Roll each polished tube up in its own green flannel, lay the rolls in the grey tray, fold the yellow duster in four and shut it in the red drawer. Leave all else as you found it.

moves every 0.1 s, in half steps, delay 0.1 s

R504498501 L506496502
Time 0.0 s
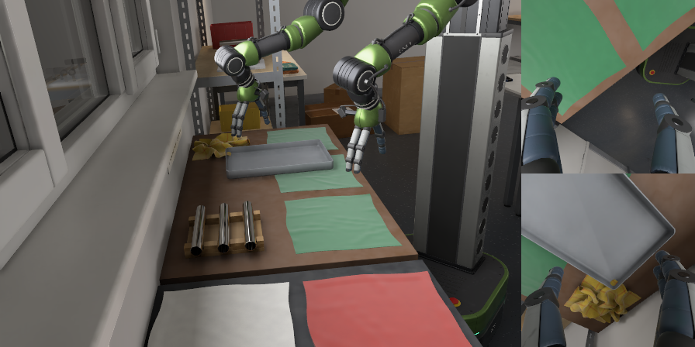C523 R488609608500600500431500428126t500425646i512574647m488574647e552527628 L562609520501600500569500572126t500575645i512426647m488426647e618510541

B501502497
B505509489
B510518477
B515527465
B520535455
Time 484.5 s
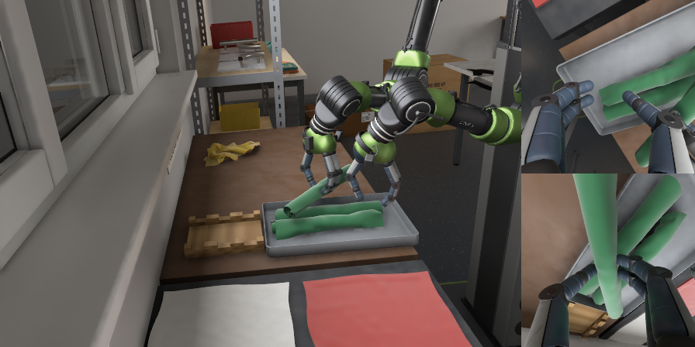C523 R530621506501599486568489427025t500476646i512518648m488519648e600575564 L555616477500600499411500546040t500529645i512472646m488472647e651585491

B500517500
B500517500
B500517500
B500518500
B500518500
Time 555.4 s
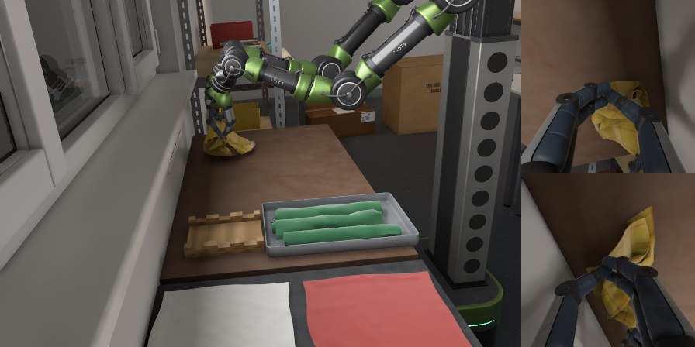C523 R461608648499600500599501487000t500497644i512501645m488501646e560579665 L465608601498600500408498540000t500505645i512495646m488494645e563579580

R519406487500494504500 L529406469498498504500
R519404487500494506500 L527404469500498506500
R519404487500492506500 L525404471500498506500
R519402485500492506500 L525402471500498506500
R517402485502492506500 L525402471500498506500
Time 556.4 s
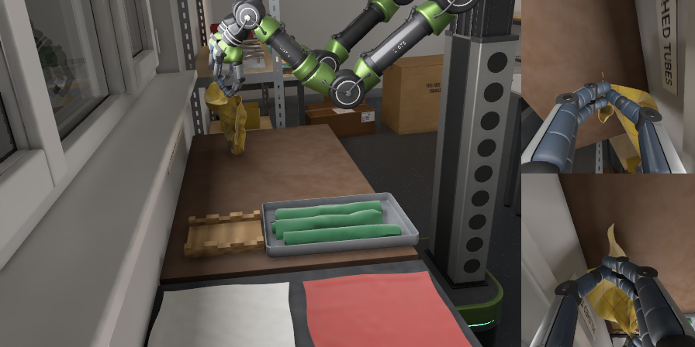C523 R467570643490600499599510496000t500497644i512501645m488500646e554572660 L474571589490600500408491537000t500505645i512495646m488494645e559576577

R510454494 L513454486
L508472492
L506486496
hold
R502496500
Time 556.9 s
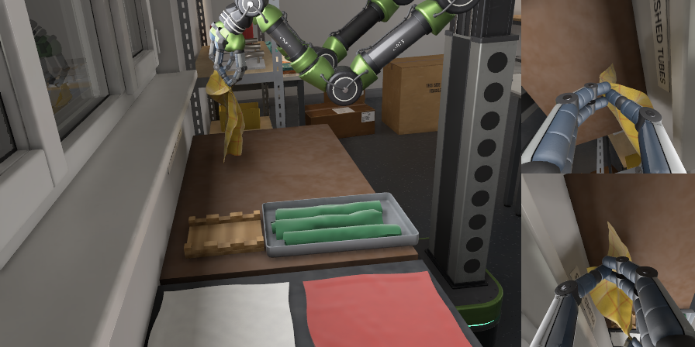C523 R468566642490599499599510497000t500497644i512501645m488500646e553570659 L475566588490599500407491537000t500505645i512495646m488494645e558574576

hold
hold
L502498500500500502500
hold
hold
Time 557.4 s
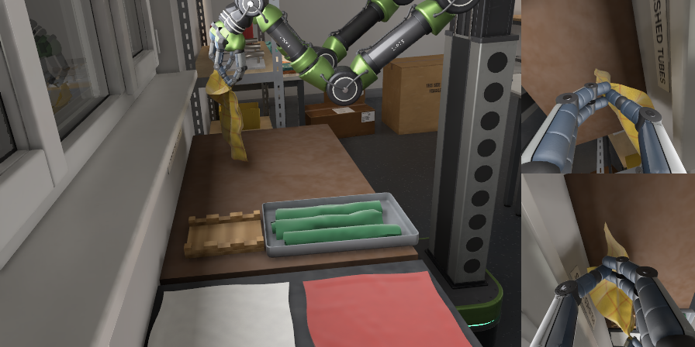C523 R468566642490599499599510497000t500497644i512501645m488500646e553570659 L475566588490599500408490537000t500505645i512495646m488494645e558574576

hold
hold
hold
hold
hold
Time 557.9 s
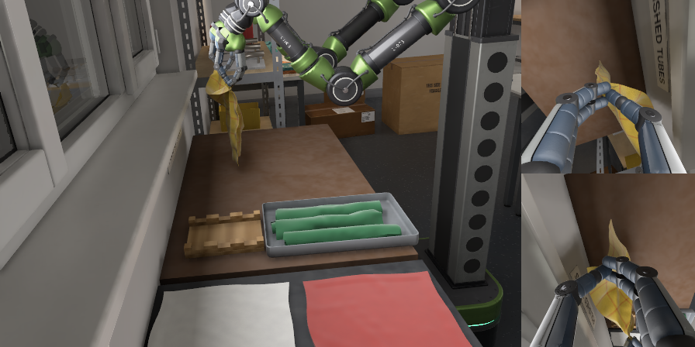C523 R467566642490599499599510497000t500497644i512501645m488500646e553570659 L475566588489599500408490537000t500505645i512495646m488494645e558574576

hold
hold
hold
hold
hold
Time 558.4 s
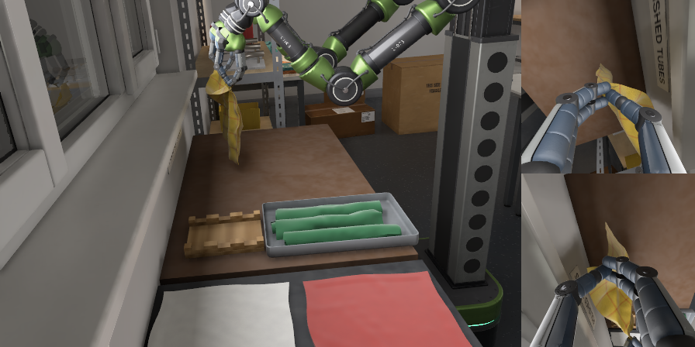C523 R467566642490599499599510497000t500497644i512501645m488500646e553570659 L475566588489599500408490537000t500505645i512495646m488494645e558574576

hold
hold
hold
hold
hold
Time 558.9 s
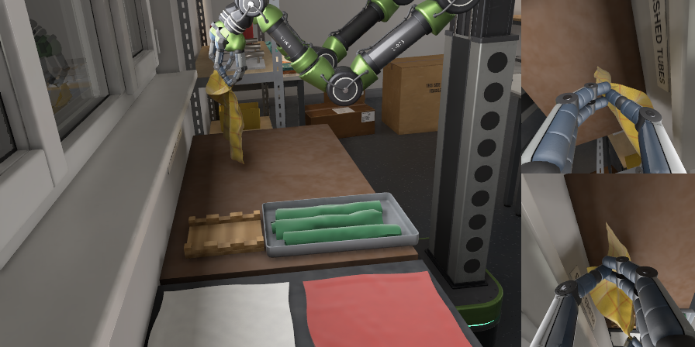C523 R467566642490599499599510497000t500497644i512501645m488500646e553570659 L475566588489599500408490537000t500505645i512495646m488494645e558574576

hold
hold
hold
hold
hold
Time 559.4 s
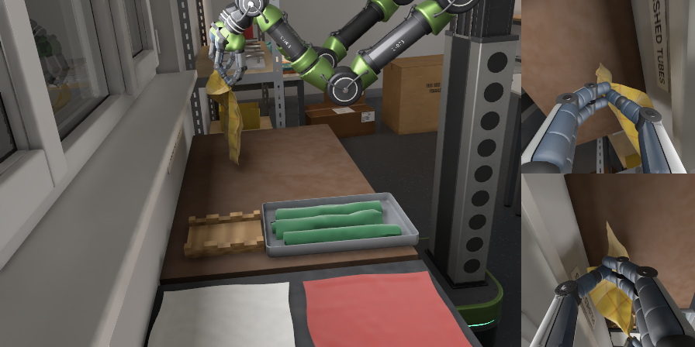C523 R467566642490599499599510497000t500497644i512501645m488500646e553570659 L475566588489599500408490537000t500505645i512495646m488494645e558574576

hold
hold
hold
hold
hold
